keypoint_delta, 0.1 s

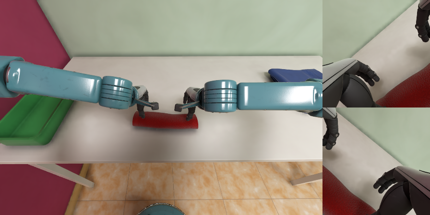R 104 392 321, -8 99 6, 4 -6 100, 64, tips 15 7 125, 21 86 126, 4 86 126. L -68 393 331, 9 99 6, -3 6 -100, 61, tips 15 -9 125, 22 -85 126, 4 -85 125. Base. Head 0 50. Camera 1292, 0 77 64, 100 0 0

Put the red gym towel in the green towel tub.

R499503493499503497501497515t500496500i500504500m501505500 L500502493498503496501497517t501505500i500495500m500495500 B500500500
